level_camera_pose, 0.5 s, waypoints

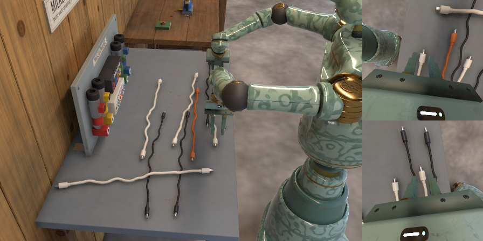R 191 922 1549, 4 91 42, 100 0 -8, 27. L 155 916 1048, -3 91 -42, -100 0 7, 29. Base. Camera 983, 1 64 77, 100 -1 0
R548730637504591542600500492027 L539729512497591458400500507029 B500500500

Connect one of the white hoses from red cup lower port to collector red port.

R548743639504591542600500491027 L537742514
